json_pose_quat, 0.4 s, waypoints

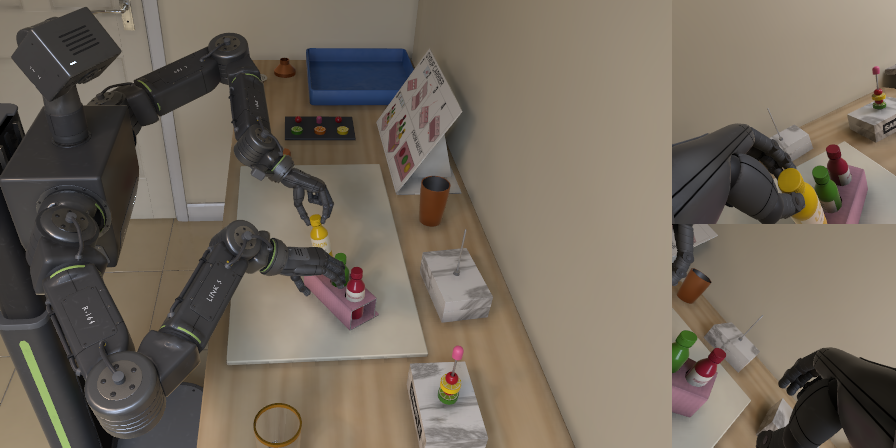R 502 -192 219, 35 4 -93, 92 18 35, 47, tips 12 9 105, 17 69 105, 4 69 105, -11 70 102, -23 72 92. L 507 17 210, 19 -40 -90, -98 3 -22, 18, tips 13 -22 104, 20 -52 105, 5 -52 105, -8 -36 47, -18 -35 43. Base. Camera 429 -1020 1009, 9 78 -61, 100 -9 3
{"right": {"position": [0.502, -0.192, 0.219], "rotation": [0.126, 0.627, 0.758, 0.128], "gripper": 0.047, "thumb": [0.012, 0.009, 0.105], "index": [0.017, 0.069, 0.105], "middle": [0.004, 0.069, 0.105], "ring": [-0.011, 0.070, 0.102], "little": [-0.023, 0.072, 0.092]}, "left": {"position": [0.507, 0.017, 0.210], "rotation": [0.067, 0.663, -0.714, 0.214], "gripper": 0.018, "thumb": [0.013, -0.022, 0.104], "index": [0.020, -0.052, 0.105], "middle": [0.005, -0.052, 0.105], "ring": [-0.008, -0.036, 0.047], "little": [-0.018, -0.035, 0.043]}, "base": [0.000, 0.000, 0.000]}

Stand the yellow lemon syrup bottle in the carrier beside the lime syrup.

{"right": {"thumb": [0.013, 0.009, 0.105], "ring": [-0.010, 0.070, 0.102]}, "left": {"position": [0.507, 0.018, 0.202], "rotation": [0.052, 0.664, -0.714, 0.215], "gripper": 0.002, "thumb": [0.015, -0.041, 0.099], "index": [0.018, -0.040, 0.101], "middle": [0.004, -0.045, 0.102]}}
